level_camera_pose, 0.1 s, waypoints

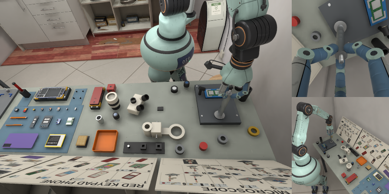R 243 513 381, 2 100 0, 87 -2 50, 14, tips 0 -13 146, 13 8 146, -15 9 146. Base. Camera 1514, -10 79 61, 99 13 0
R561628345502600500587498550014t500500500i500500500m500500500 B500500500

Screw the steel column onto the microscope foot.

R561628345502600500597498524033t500532477i462478464m538477464
